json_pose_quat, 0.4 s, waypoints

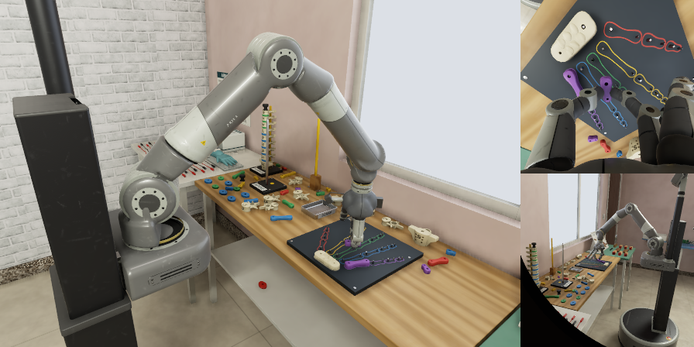R 628 -125 68, 4 4 -100, 70 71 6, 9, tips 0 -18 175, 30 114 166, 0 15 178, -30 114 166. Base. Camera -127 -684 644, 53 76 -37, 82 -58 0
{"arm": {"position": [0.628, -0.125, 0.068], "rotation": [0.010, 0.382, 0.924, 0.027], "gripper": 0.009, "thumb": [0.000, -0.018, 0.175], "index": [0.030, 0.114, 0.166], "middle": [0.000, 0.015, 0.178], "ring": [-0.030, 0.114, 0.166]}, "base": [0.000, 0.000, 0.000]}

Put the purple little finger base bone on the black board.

{"arm": {"position": [0.652, -0.198, 0.056], "rotation": [0.009, 0.274, 0.961, 0.026], "gripper": 0.000, "thumb": [0.000, -0.016, 0.175], "index": [0.030, 0.119, 0.162], "middle": [0.000, 0.011, 0.177], "ring": [-0.030, 0.119, 0.162]}}
